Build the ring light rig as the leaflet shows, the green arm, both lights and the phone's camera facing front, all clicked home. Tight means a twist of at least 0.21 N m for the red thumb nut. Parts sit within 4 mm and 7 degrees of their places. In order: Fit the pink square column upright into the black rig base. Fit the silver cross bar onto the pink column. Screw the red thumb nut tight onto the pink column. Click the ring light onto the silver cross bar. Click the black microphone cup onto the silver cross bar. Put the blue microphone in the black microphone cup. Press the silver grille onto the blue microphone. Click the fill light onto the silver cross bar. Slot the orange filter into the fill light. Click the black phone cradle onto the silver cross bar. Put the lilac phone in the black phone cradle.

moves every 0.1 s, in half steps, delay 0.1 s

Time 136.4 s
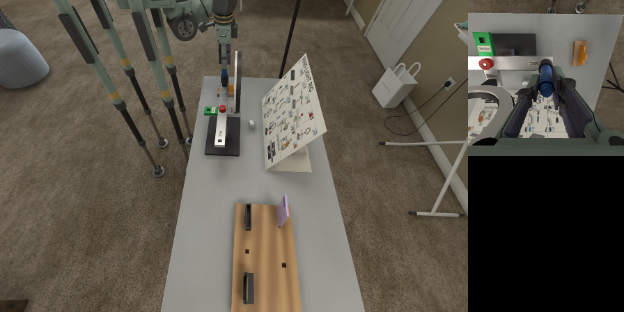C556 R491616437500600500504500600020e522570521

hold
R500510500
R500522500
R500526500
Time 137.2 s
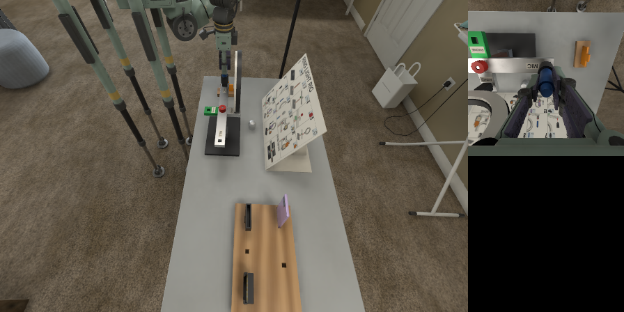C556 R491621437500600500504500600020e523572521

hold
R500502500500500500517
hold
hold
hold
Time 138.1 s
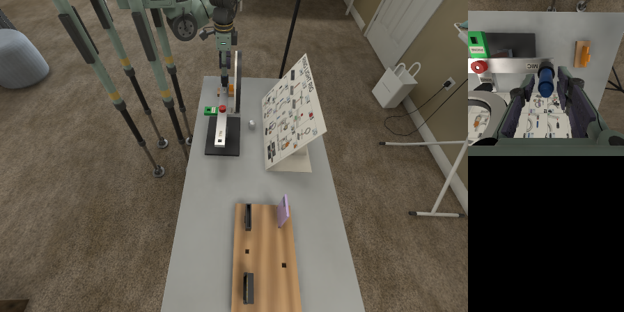C556 R491621437500600500504500600037e523572521

R500456500
R502442501
R514440516499498502521
R533448543500496504500
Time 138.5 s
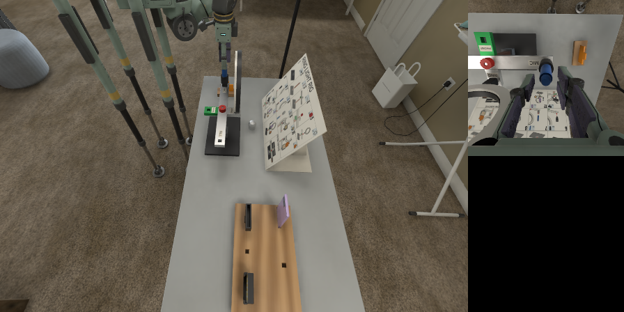C556 R492611437500600500503500600037e521569522

R552460561501492507500
R569472572502490510500e477530574
R572492558501490512500e468514569
R571510533501488512500e477508547
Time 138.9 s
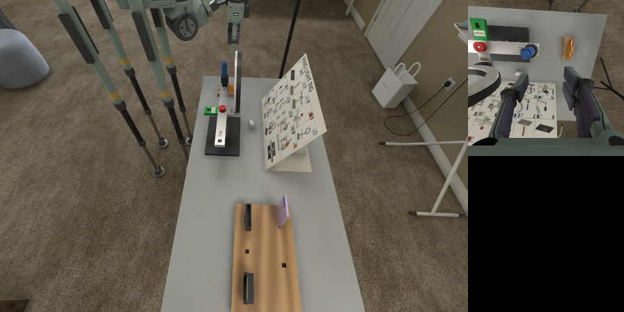C556 R504603451493600499497501600058e516574537

R567532499500488509500e502518510
R563552466500490509500e524526478
R562568441499488511500
R558580424499488511500
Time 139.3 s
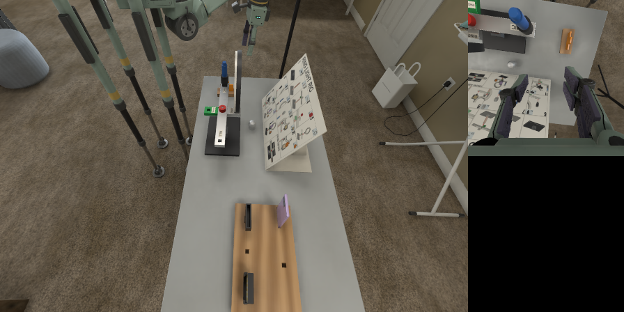C556 R517609450486599498490500599058e518577537

R557586416498488508500
R556586414498488508500
R543586416497490510500
R525588421496490509500
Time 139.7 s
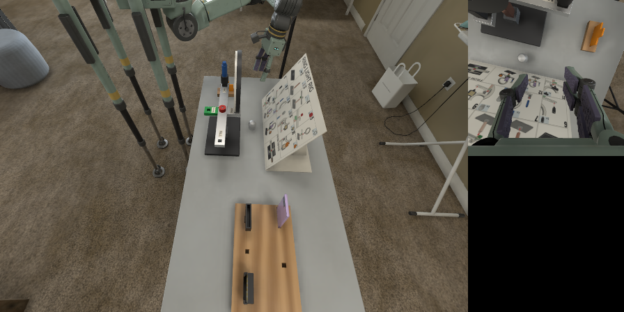C556 R531629431476597496480499598058e529588519

R498590428496488507500
R466590439496488507500
R451590449496490507500
R453586464496492507500
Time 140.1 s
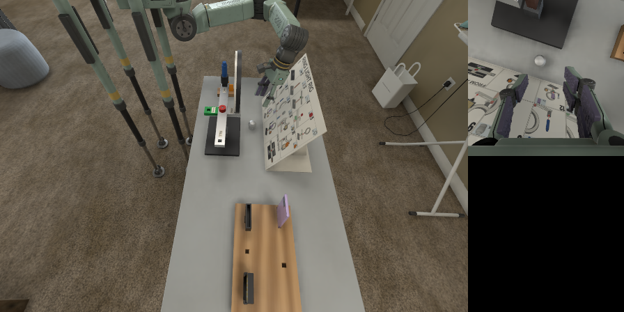C556 R528648417470595492472499596058e533599510

R466574479
R484554492
R496532498
R500516500
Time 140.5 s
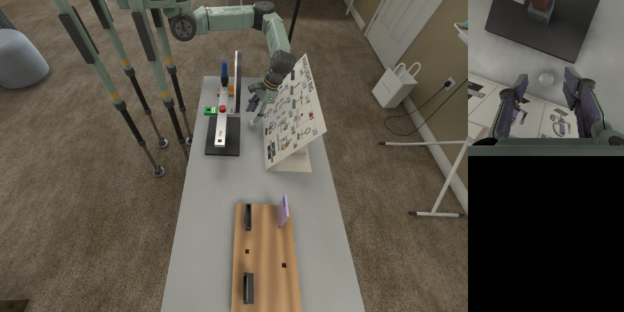C556 R523663413468594490469500595058e533606509

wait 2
R500498500
hold
R500502500
R500514500
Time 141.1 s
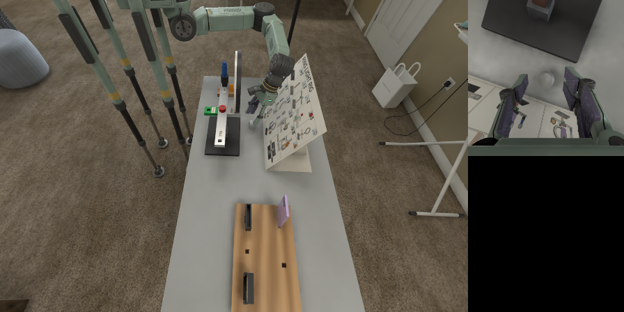C556 R523664413468594490469500595058e533607509

R501528498
R501542498500498500500
R500550500
R502544501
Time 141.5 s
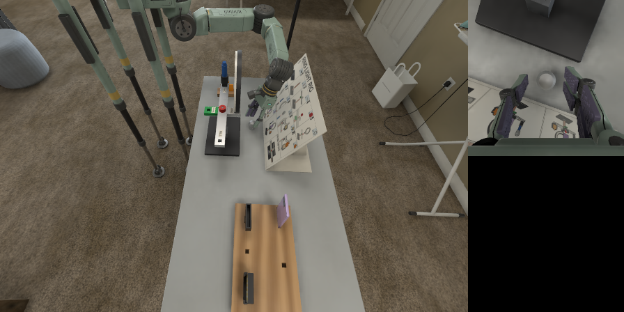C556 R523669413468594490469500595058e533609509

R502534501
R501518498
R500506500
hold
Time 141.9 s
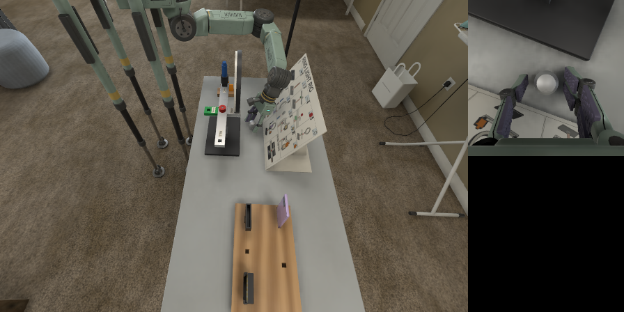C556 R523677412468594489469500595058e533613509

R500500500500500500460
R500500500500500500460
R500500500500500500460
R500500500500500500460
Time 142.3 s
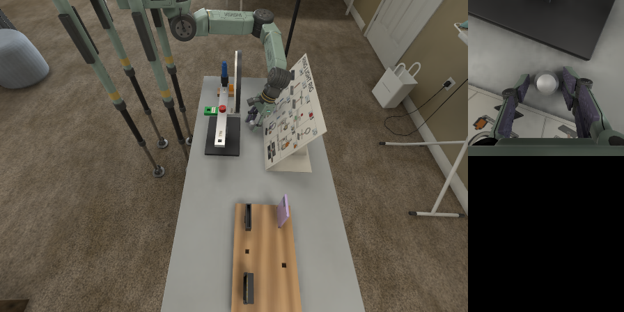C556 R523677413468594489469500595049e533613509

R500500500500500500460
R500500500500500500463
hold
hold
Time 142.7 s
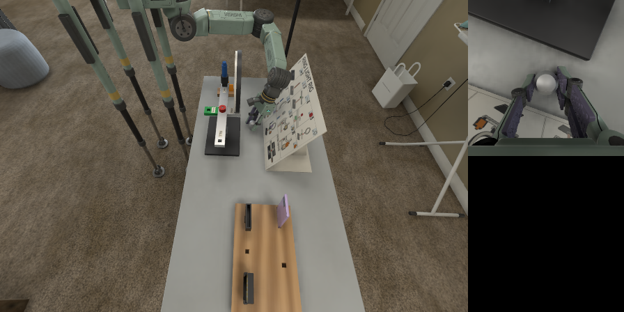C556 R523677413468594489469500595034e533613509

hold
hold
hold
hold
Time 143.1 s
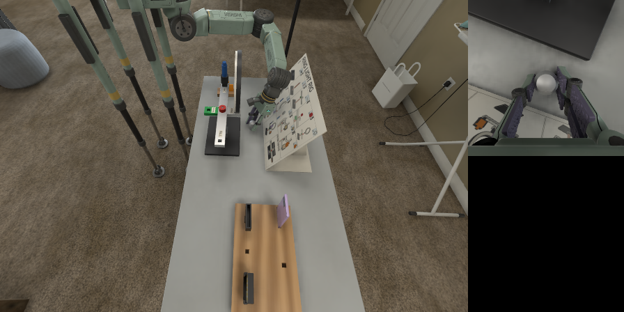C556 R523677413468594489469500595033e533613509

R500484500
R501464503
R506440514500502500500
R512420526500504500500
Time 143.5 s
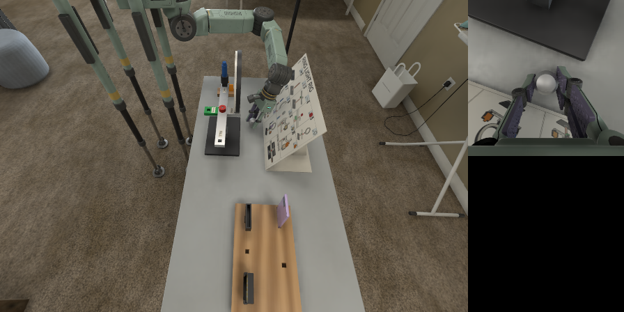C556 R524669414468594489469500595033e533609510

R522404542500508500500
R526396555500510500500
R528394561501510503500
R529392563501510503500
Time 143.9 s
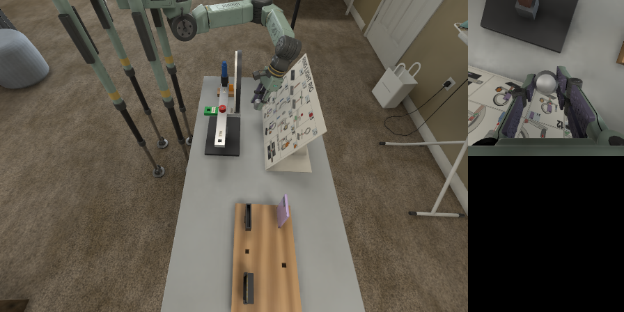C556 R528650423468594491474501597033e531601516

R528394561502512501500
R530392561502512501500e478426527
R525394559502510501500e472414526
R518400554500510500500e476438522
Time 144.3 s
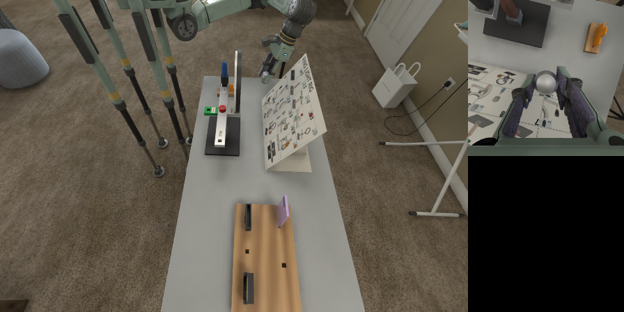C556 R534626437466594494482500598033e527589524

R501410543500510500500e481458515
R483422534502510501500e483464512
R460440518502510501500e486470506
R441452507502510501500e487474505
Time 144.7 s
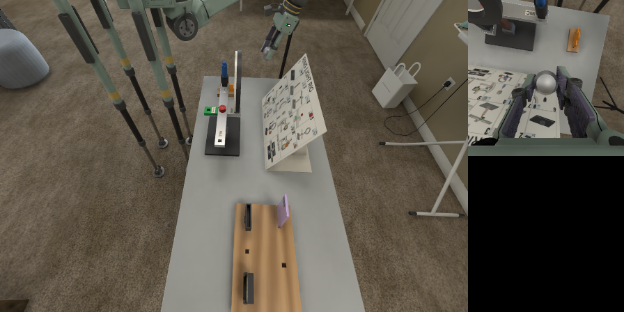C556 R533607446466594496489500599033e522577528

R419466493502510501500e490478502
R401478480499510502500e493478496
R385486470499512502500e500486487
R382494469499510502500e507492477
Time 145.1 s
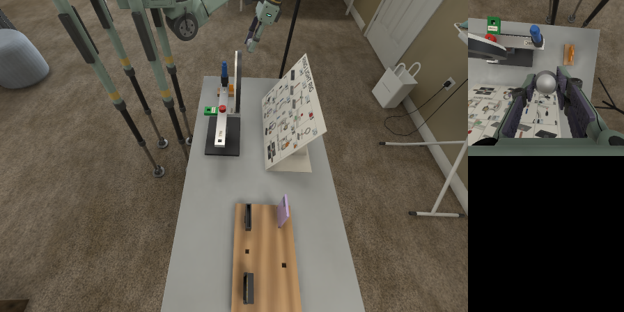C556 R514600443467594499497500600033e520571529

R392504471499508502500
R411514477499506502500
R450524484499504502500
R481530493
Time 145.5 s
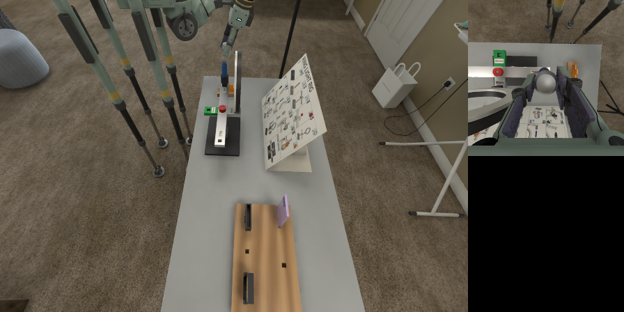C556 R492603437467594501504500600033e521569523

R496522498
hold
hold
hold
R501508498
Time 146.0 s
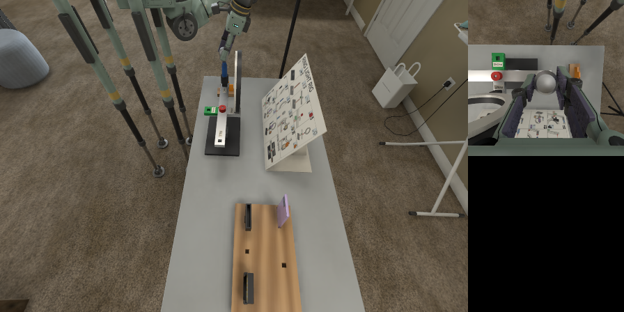C556 R491605437466594501504500600033e522571524

R501516498
R501518498
R500518500
R502520501
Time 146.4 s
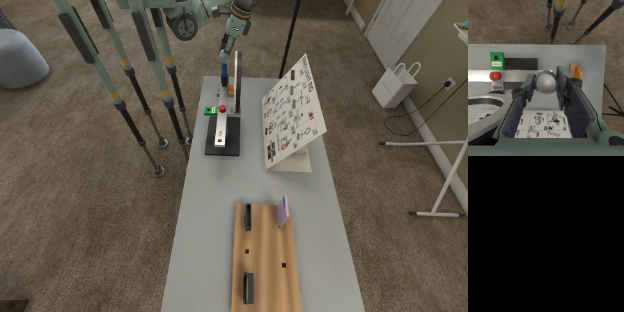C556 R491608437466594501504500600033e522572523

R502518501
hold
hold
hold
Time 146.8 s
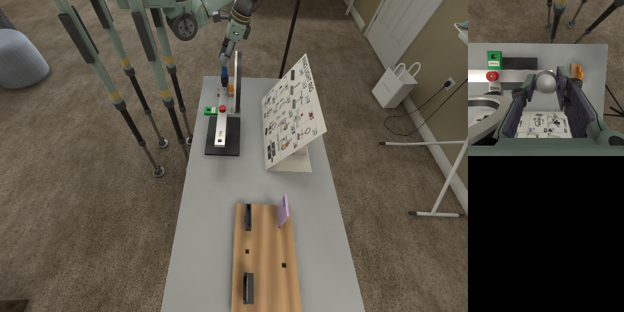C556 R492611437466594501504500600033e523574524

R500512500e497498501
R500520500
R500528500
R500534500
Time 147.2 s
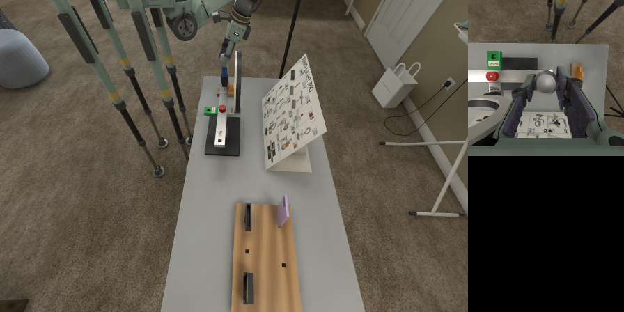C556 R491612437466594500504501600033e523574524

R500534500
hold
R501518498
R501510498
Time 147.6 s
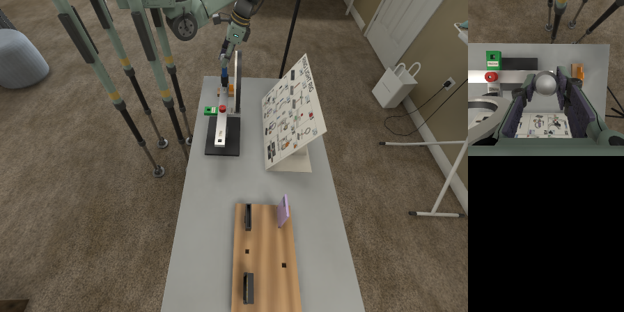C556 R491613437465594500504501600033e523574525

R500502500
R500496500
R500494500
hold
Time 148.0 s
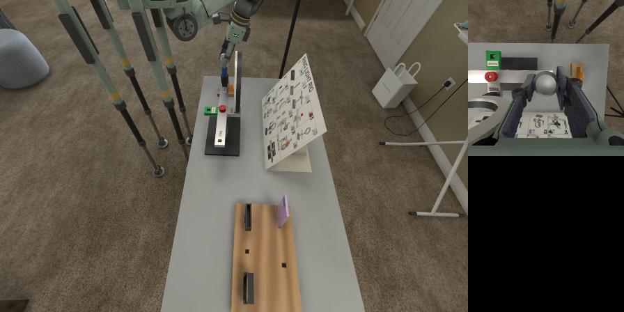C556 R491612437466594501504500600033e523574524

hold
hold
R502504501
R502508501
R500508500
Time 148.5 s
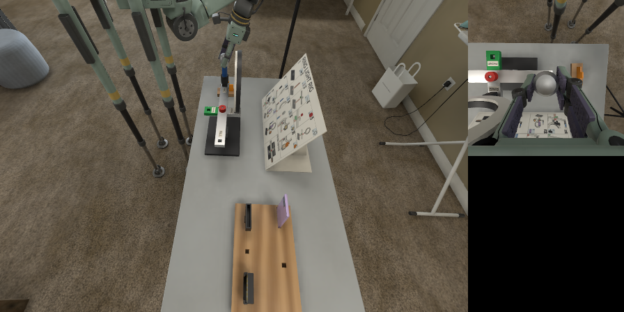C556 R491613437466594501504500600033e523574524

hold
hold
R501504498500500500518
hold
hold
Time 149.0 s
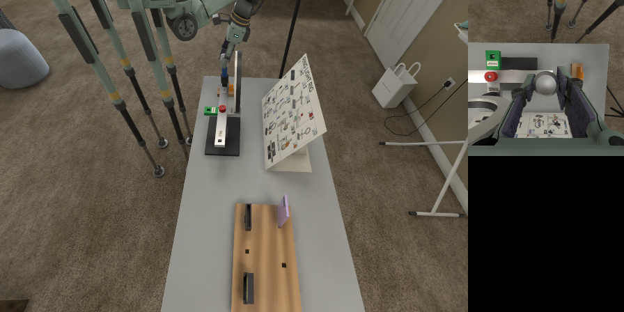C556 R491613437466594501504500600040e523574524

hold
hold
hold
R502498501
R506484501
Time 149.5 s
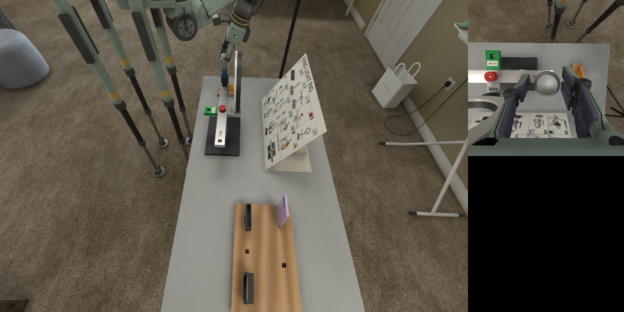C556 R491613437466594501504500600051e523574524

R511468501
R511452501
R502446505500500500489e488472497
R463452515e483470507
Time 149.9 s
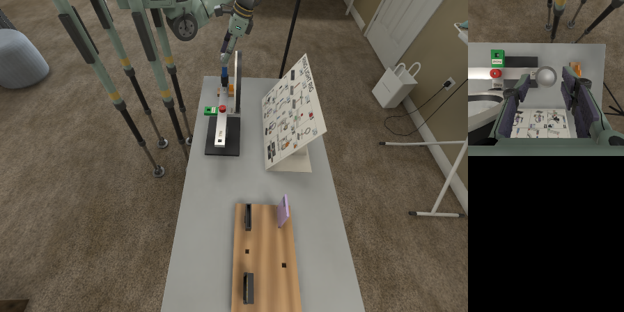C556 R493604437466594501503501600049e521570524

R426466528e480474517
R427480527e483480516
R448490519e488488510
R473496509e494494504
